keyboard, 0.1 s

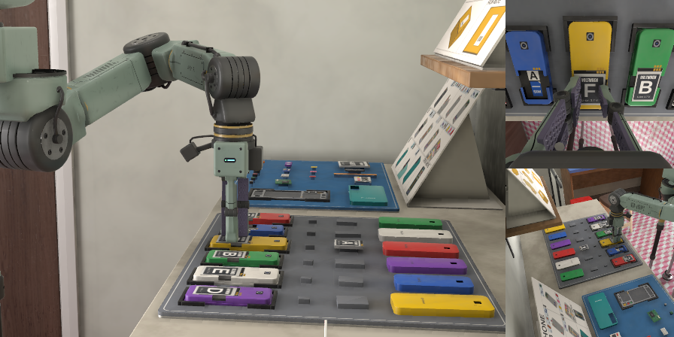R -30 331 1211, 0 100 0, -10 0 -99, 26. Base. Camera 369, 0 19 98, 100 -1 0

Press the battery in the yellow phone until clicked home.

> f3
